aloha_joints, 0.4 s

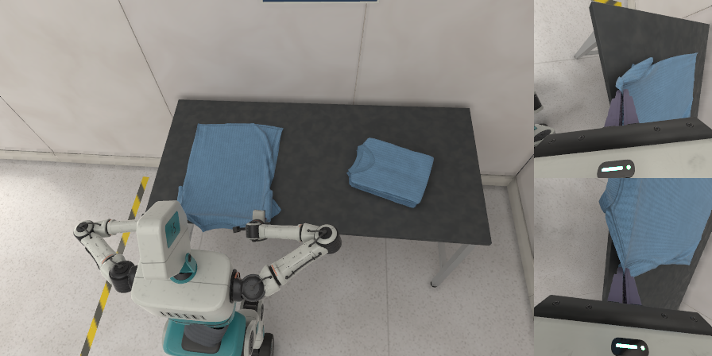R joints 106 56 -118 142 -131 74 4, 424 -205 879, 55 0 -84, 84 0 55, 3. L joints 69 55 -79 141 -136 91 172, 426 189 880, 55 0 -83, 83 -1 55, 4. Torso joints 314. Base. Camera -326 -461 2553, 50 14 -86, 11 -99 -9
[1.204, 0.964, -1.376, 2.455, -2.368, 1.582, 2.995, 0.03, 1.844, 0.978, -2.057, 2.470, -2.284, 1.287, 0.075, 0.02, 0.314, 0.000, 0.000, 0.000]

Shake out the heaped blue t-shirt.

[1.200, 0.967, -1.376, 2.455, -2.361, 1.579, 2.994, 0.04, 1.839, 0.981, -2.059, 2.473, -2.284, 1.284, 0.075, 0.04, 0.314, 0.000, 0.000, 0.000]
